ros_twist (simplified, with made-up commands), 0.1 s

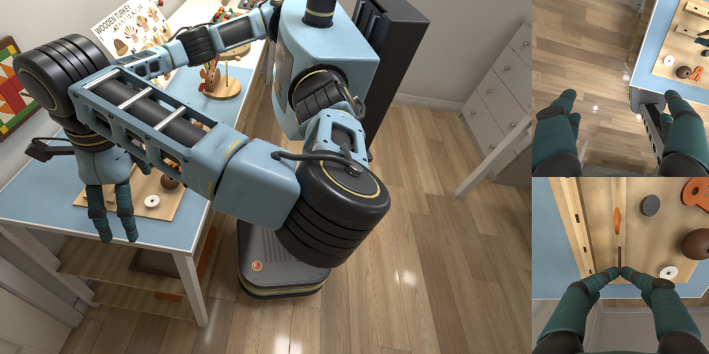R 562 84 877, 5 20 -98, -97 26 0, 0, tips 19 -8 131, 19 7 131, -19 38 131, -19 -38 131. L 420 344 1073, 0 0 -100, 0 -100 0, 112, tips 19 66 131, 19 -66 131, -19 -66 131, -19 66 131. Base. Camera 258 643 1468, -13 -64 -75, -99 11 8

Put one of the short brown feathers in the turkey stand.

right_twist: {linear: {x: -0.005, y: -0.009, z: 0.175}, angular: {x: -0.04, y: -0.01, z: 0.00}}
right_gripper: {position: 0.000}
right_thumb: {thumb_x: 0.000, thumb_y: 0.000, thumb_z: 0.000}
right_index: {index_x: 0.000, index_y: 0.000, index_z: 0.000}
right_middle: {middle_x: 0.000, middle_y: 0.000, middle_z: 0.000}
right_ring: {ring_x: 0.000, ring_y: 0.000, ring_z: 0.000}
left_twist: {linear: {x: 0.000, y: 0.000, z: 0.000}, angular: {x: 0.00, y: 0.00, z: 0.00}}
left_gripper: {position: 0.112}
left_thumb: {thumb_x: 0.000, thumb_y: 0.000, thumb_z: 0.000}
left_index: {index_x: 0.000, index_y: 0.000, index_z: 0.000}
left_middle: {middle_x: 0.000, middle_y: 0.000, middle_z: 0.000}
left_ring: {ring_x: 0.000, ring_y: 0.000, ring_z: 0.000}
cmd_vel: {linear: {x: 0.000, y: 0.000}, angular: {z: 0.00}}
